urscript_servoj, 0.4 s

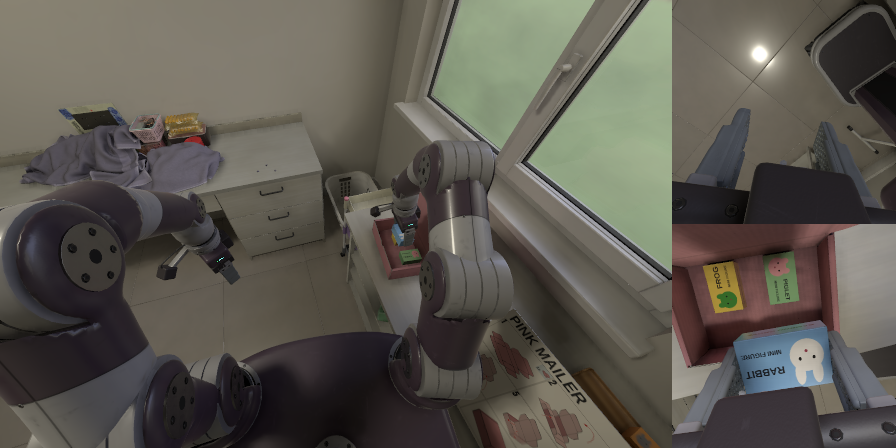R joints 11 26 26 91 -18 36 91, 458 -305 188, -1 -19 -98, -100 -6 2, 73. L joints 8 -8 29 115 0 44 -57, 338 227 294, 0 1 -100, -77 -64 -1, 60. Torso joints 721. Base. Camera 17 -11 840, 61 -9 -78, -14 -99 0
servoj([0.1837, 0.4623, 0.4506, 1.5960, -0.3189, 0.6326, 1.5819]) # right
rq_move(56) # right
servoj([0.1314, -0.1468, 0.5040, 2.0115, -0.0075, 0.7685, -0.9998]) # left
rq_move(93) # left
set_torso([0.721])
set_base([0.000, 0.000, 0.0000])

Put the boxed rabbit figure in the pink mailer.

servoj([0.1126, 0.8570, 0.3711, 1.2009, -0.3733, 0.7219, 1.7192]) # right
rq_move(61) # right
servoj([0.1324, -0.1497, 0.5039, 2.0143, -0.0065, 0.7694, -1.0015]) # left
set_base([0.000, 0.000, 0.0002])
